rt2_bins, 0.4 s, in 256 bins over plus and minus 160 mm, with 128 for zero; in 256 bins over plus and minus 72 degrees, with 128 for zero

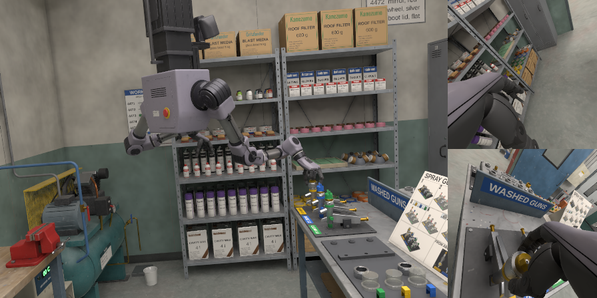R 577 -278 145, -1 1 -100, 17 -98 -1, 46, tips 15 15 124, 23 77 125, 5 76 125, -12 43 56, -28 40 51. L 401 362 283, 0 0 -100, -100 0 0, 96, tips 15 12 123, 26 -105 124, 5 -106 125, -16 -106 122, -40 -102 103. Base. Camera -892 -1358 583, 64 76 -13, 76 -65 -8

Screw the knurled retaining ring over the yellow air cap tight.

0 128 129 128 128 128 205 131 128 129 128 128 128 128 128 129 128 128 127 134 128 126 133 128 128 128 128 128 128 0 128 128 128 128 128 128 128 128 128 128 128 128 128 128 128 128 128 128
